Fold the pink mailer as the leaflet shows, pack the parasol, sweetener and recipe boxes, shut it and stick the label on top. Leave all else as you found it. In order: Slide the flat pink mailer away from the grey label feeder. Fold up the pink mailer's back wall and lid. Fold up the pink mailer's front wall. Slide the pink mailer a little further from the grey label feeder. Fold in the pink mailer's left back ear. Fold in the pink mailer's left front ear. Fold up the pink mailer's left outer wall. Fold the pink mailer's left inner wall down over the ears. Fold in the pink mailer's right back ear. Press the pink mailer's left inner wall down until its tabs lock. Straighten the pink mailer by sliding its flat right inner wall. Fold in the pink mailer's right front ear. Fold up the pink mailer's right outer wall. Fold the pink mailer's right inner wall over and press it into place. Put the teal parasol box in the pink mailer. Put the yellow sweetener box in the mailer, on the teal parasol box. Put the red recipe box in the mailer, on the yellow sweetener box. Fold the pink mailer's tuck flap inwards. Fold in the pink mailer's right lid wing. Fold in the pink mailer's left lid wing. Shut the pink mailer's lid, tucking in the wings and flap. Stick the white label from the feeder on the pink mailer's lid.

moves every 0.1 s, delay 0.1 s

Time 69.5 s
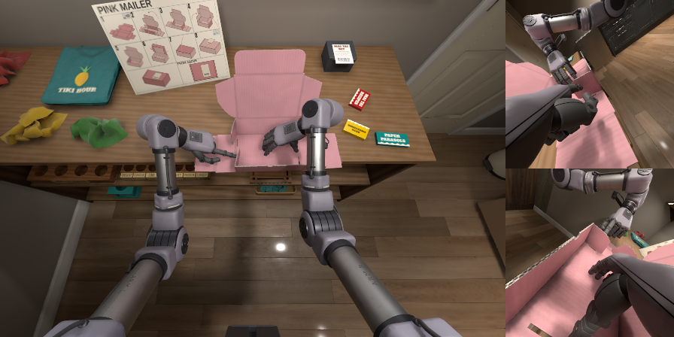C568 R524662330497600498400497496096t515487623i526605624m505606626r484606622l460602603e542633258 L460660322507600500401507491000t542416585i530358599m505460564r489463558l473464555e439641248 E500569

L528504482501499500500i501496495
Rt501501500m500499501 L523505479i500496494
L512504484i501496494
L504502493
Rt501501501
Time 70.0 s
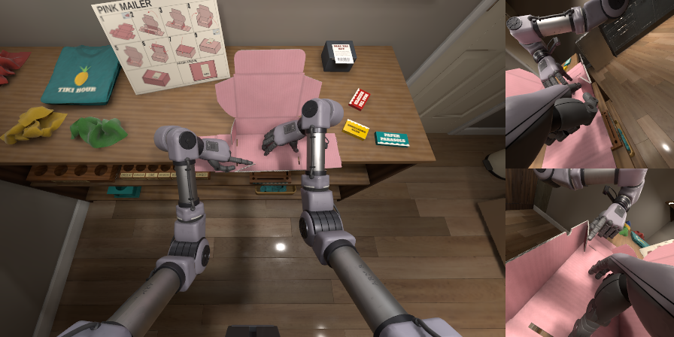C568 R524663330498600498400497496096t515488622i526605624m505607625r484606622l460602603e542632258 L471662314507600502401508490000t542416585i531353592m505460564r489463558l473464555e454643241 E500569

L497500501i500497495
L489498509
Rt500502500 L479496518i500498497
L470495519i500499498
Rm500498503 L466497512i500502503
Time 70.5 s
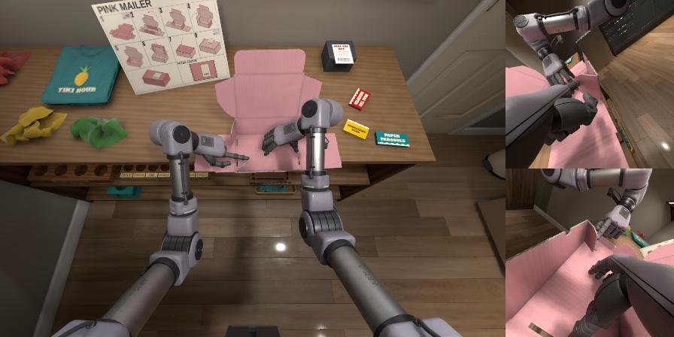C568 R524663330498600498400498496096t515488623i526605624m505607625r484606622l460602603e541633258 L464660320507600501401507490000t542416585i531350587m505460564r489463558l473464555e445641246 E500569

Rt500501500 L464500503i499505507
Rt500499499m500498503 L466501497i499506509
Rt500496498 L478501496
Rt500499500m500498502
Rt500501502 Li500500499
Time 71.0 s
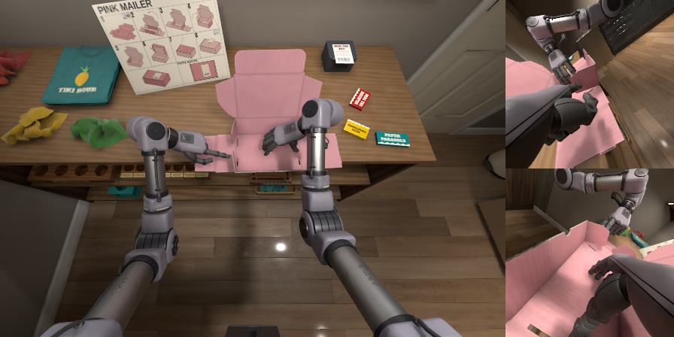C568 R524662330497600498400497496096t515486621i526605624m505606626r484606622l460602603e542633258 L451660321507600501401508490000t542416585i530356597m505460564r489463558l473464555e431641246 E500569

L500500499499500501500i500499498
L499500499i500498497
Li501496495
Rt513494498i500497502m500509499r499509497l499505497
Rt516500500m500515496r499514494 Li500497497
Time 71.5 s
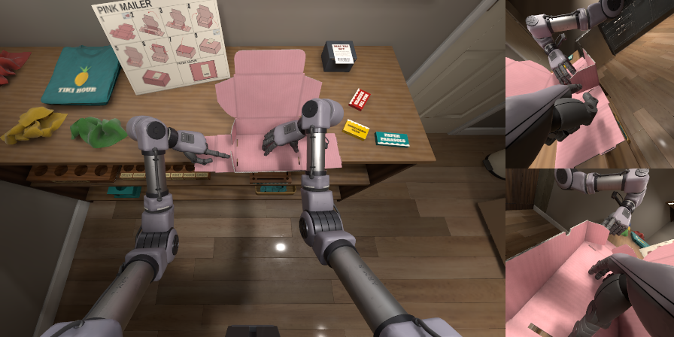C568 R524662330497600498400497496096t516487623i526605624m505607625r484606622l460602603e542633258 L451660321507600501401507490000t542416585i530355596m505460564r489463558l473464555e432641247 E500569

Rt516501500i500499501r499514494l499504497 Li500501500
Rt516502499i500501500m500515495r499514493l499504497 Li500502502
Rt516503499m500514494r499513492l499504497 Li500502503
Rt516502497i500503499m500514492r499513491 Li500501502
Rt516501496i500504498m500514491r499512490l499504497
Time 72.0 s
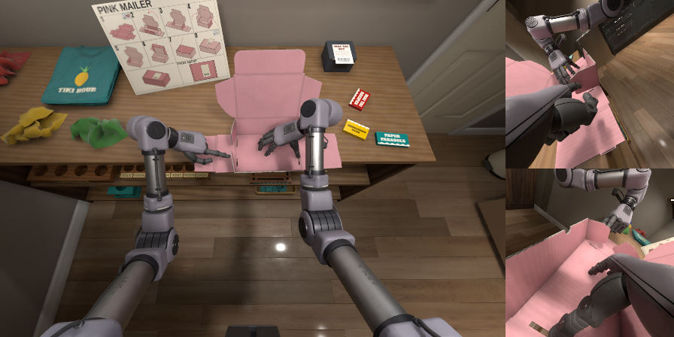C568 R524663330499600497400499496096t542486620i526604625m505630618r482630611l459608599e541632258 L451660321507600501401507490000t542416585i530356596m505460564r489463558l473464555e432641247 E500569

Ri501505498m500509494r499511490l499504497 Li500499499
Rt505501499i501505498m500505497r499508492l499504497 Li500497496
Rt499500500i501508497m500503499r499505495l499504496
Rm500503499l499504496
Rm500503498l499504496
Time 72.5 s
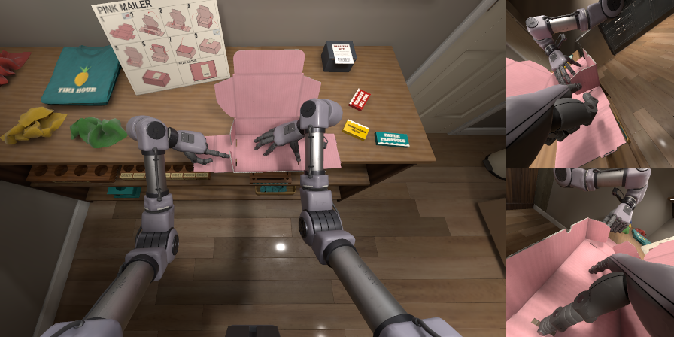C568 R524664330499600497400499497096t554487617i526610623m505643610r480644598l458613595e541632258 L451660321507600501401507490000t542416585i530356596m505460564r489463558l473464555e432641247 E500569

Ri500498501m500504498
R499503498i499492504m500504498l499504496 L499501497501499499500
R499492498502502499500m500503498l499504496 L498506486502495495500
R500483498504504501500i499493503m500504496 L498511473503490491500
R501485498503504501500m500504496l499504496 L499514465503487488500
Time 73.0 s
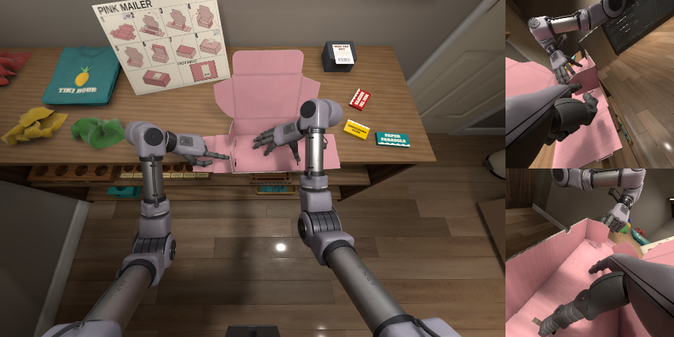C568 R524661330499600498400499499096t553487617i526605624m505648607r480645598l457617591e541633258 L451661318511599503402511485000t542416585i530356596m505460564r489463558l473464555e430642243 E500569

R498493499m500504497l499503496 L500514465504486488500
R483500499499499499500m500502498l499503496 L501513467504486488500
R467503498498497499500l499503496 L501513467504486488500
R458504497495496500500 L502514467504486487500
R461504497494496502500 L502514470504487488500
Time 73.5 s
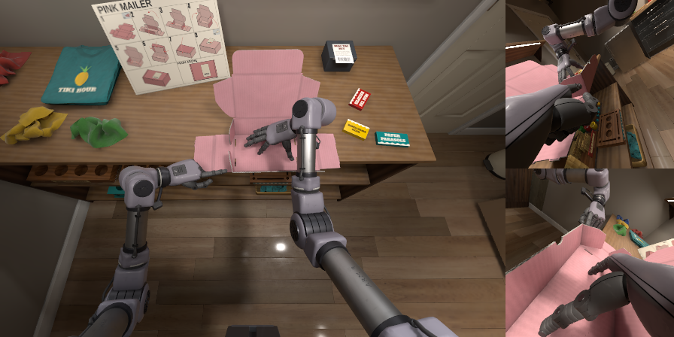C568 R515659329499600498400499498096t553487617i526604625m505653602r480645598l456620588e535632257 L452668300529595515413532463000t542416585i530355596m505460564r489463558l473464555e415648212 E500569

R477507499496497502500l499503496 L502518479505486489500
R492511500l499503496 L501523486505485491500
R499514500l499503496 L500528490506485492500
R501513500l499503496 L499528495506485492500
R500509500 L498529503505486493500
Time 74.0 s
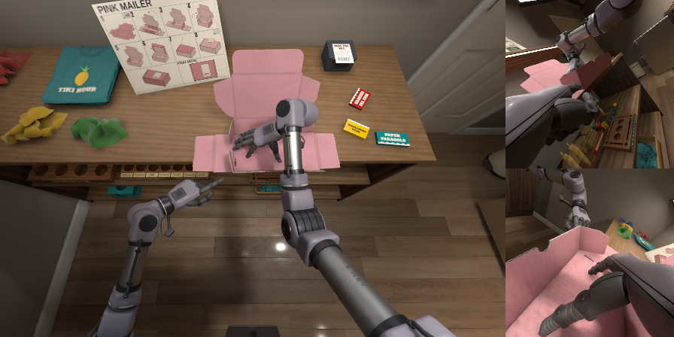C568 R507664328497600492400496495096t553487617i526605625m505653602r480645598l456623585e529629258 L453679292539586532432550447000t542416585i530355596m505460564r489463558l473464555e411645187 E500569

Rl500501499 L499527512504488495500
R500507499500501498500 L499516527503493498500
Rt499500501 L498502536
Ri500497501 L497485528500503500500
R499507499t498500501 L497473512499507501500
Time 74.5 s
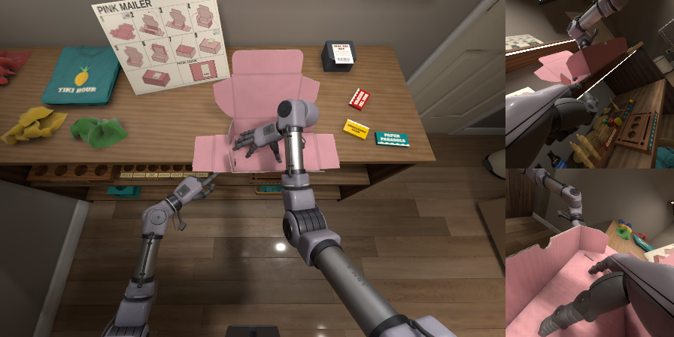C568 R507664328495600492400495495096t553487618i526606624m505653602r480645598l455624583e530629258 L453686304540582542443557441000t542416585i530355596m505460564r489463558l473464555e418648189 E500569

L497467505499512502500i501496495
L499464506498515503500i501496495
L497461510497517504500i501496495
L497462512496516505500i501496495
L498463516496515506500i501496495
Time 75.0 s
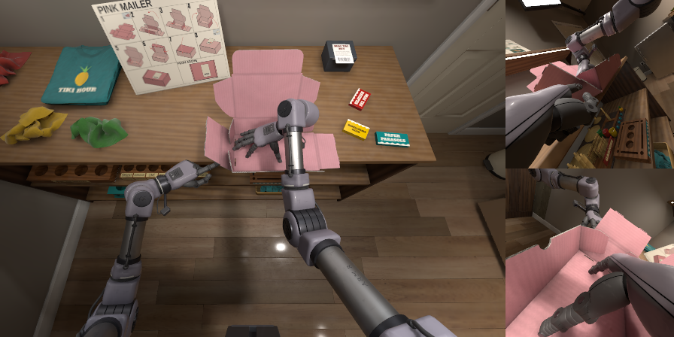C568 R507664328495600492400495495096t553486618i526606624m505653602r480645598l455624583e530629258 L452669308543586528427551454000t542416585i530357597m505460564r489463558l473464555e410647203 E500569

L501464520496514506500i501496495
L504469523497513505500i501496495
L507473526498512505500i501496494
L512478528497511507500i500496494
L517484528497509510500i500498497
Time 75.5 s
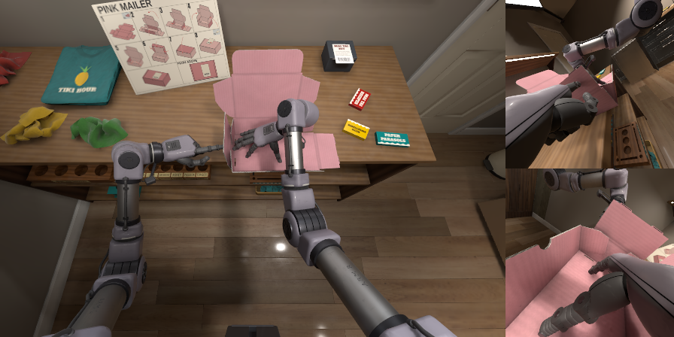C568 R507664328495600492400495495096t553486618i526606624m505653602r480645598l455624583e530629258 L453652319539591514414541471000t542416585i531352590m505460564r489463558l473464555e412644229 E500569

L520491525496507513500i500501500
Rt500501500m500501499 L519497521496505515500i500502503
Rt501500500 L516505519496504515500i499506508
L513511516497503513500i499510512
Rt500499500r500501499 L508510509498501509500i499510512
